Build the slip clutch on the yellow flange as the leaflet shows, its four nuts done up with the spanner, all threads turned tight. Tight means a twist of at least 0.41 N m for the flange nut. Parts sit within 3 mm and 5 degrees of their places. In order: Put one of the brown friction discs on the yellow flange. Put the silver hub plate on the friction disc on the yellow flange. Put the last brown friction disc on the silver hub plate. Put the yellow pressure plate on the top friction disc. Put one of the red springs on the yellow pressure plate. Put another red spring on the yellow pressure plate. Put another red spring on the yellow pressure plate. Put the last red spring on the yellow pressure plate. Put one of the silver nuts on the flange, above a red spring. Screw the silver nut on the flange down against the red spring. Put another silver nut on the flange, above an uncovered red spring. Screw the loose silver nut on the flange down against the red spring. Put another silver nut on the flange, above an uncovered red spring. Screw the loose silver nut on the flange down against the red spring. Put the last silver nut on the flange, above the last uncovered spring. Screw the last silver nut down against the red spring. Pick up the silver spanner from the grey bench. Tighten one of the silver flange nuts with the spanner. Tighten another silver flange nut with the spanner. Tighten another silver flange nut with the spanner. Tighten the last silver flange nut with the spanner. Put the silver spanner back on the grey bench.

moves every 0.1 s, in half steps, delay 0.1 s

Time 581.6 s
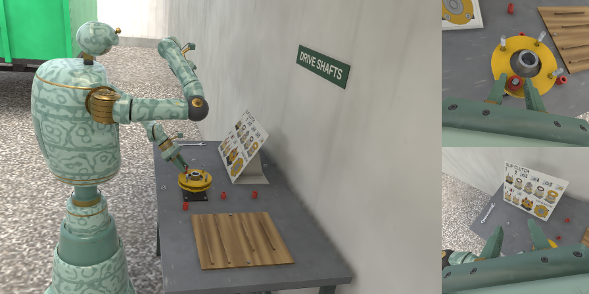C524 R479598645542571557580500440046e488604567 L479696622569570483477499403033e403649693

L498498501
L498494501
L500468500
L498442501
L497438509500496500500
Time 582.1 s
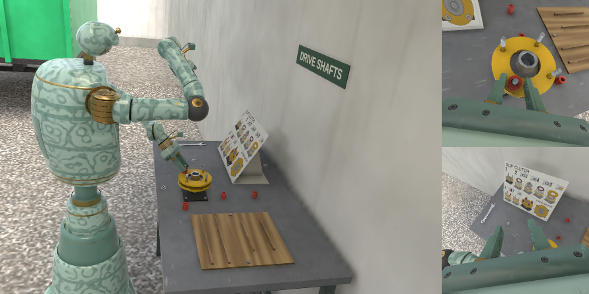C524 R479598645542571557580500440046e488604567 L479693622569570483477499403033e403648693

L491448523500488500500
L478460549500480500500
L465472575500476500500
L456484598500472500500
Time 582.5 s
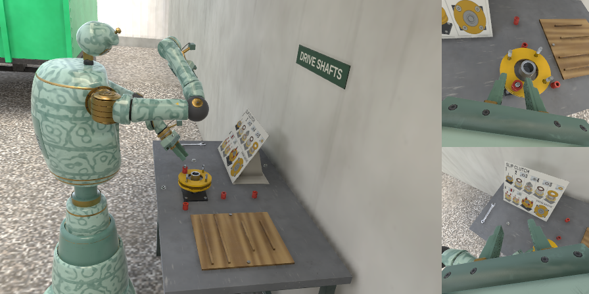C524 R479598645542571557580500440046e488604567 L476682628570570489485499401033e403644698

L448494611501470502500
L447502617501470502500
L445508618500472500500
L445510618500472500500
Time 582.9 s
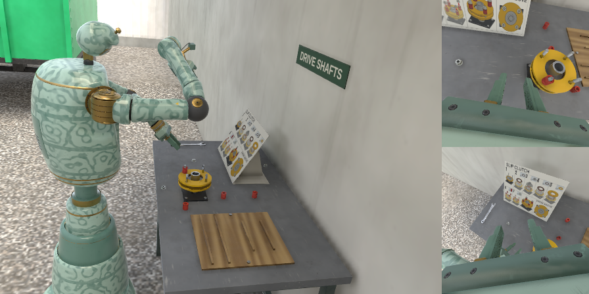C524 R479598645542571557580500440046e488604567 L466680651571571503506499400033e390644711

L442512617500472500500
L442514617501472502500
L444516616501474502500
L444518616500474500500
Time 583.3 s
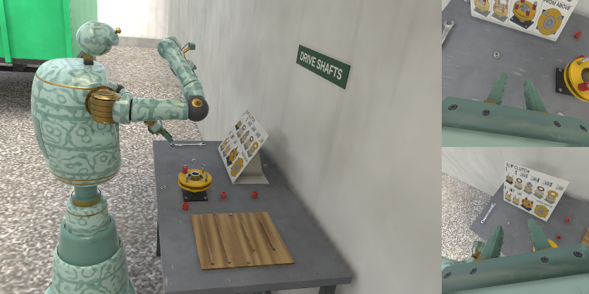C524 R479598645542571557580500440046e488604567 L453682676569571517526499403033e371642723

L444516616500472500500
L444518616501472502500
L445518613501472502500
L445520613500472500500
